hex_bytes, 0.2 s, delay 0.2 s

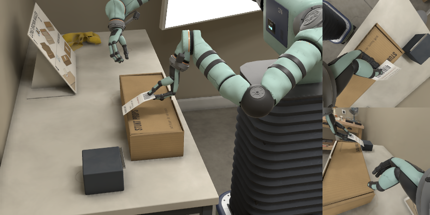R -143 647 1535, 40 87 -30, -53 -5 -85, 23, tips 12 21 104, 18 57 105, 4 58 105. L -32 643 1233, -91 37 -17, -38 -93 1, 0, tips 12 -35 104, 18 -43 105, 4 -45 105. Base. Camera 818, 0 49 87, 100 0 0

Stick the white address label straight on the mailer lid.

8A38EE8B78786BA69EB4F8008008008008008008008008005F77CF78C800800800FEE800800800800800800800800800800800800
